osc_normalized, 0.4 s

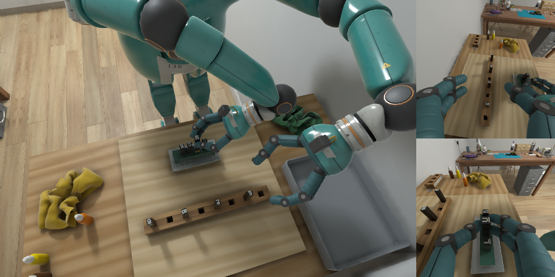R 452 -69 986, -12 -84 -54, -99 11 4, 9, tips 0 -13 145, 12 14 146, -12 13 147. L 642 8 1121, 0 -76 -65, -100 0 0, 65, tips 0 42 145, 12 -40 147, -12 -41 146. Base. Camera 722 -161 1551, -42 18 -89, 36 93 3

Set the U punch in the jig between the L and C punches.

[0.001, -0.002, -0.121, 0.000, 0.000, 0.000, 1.00, 0.000, 0.000, 0.000, 0.000, 0.000, 0.000, 0.000, 0.000, 0.000, 0.000, 0.000, 0.000, 0.000, 0.000, 0.000, -0.04, 0.000, 0.000, 0.000, 0.000, 0.000, 0.000, 0.000, 0.000, 0.000, 0.000, 0.000, 0.000]
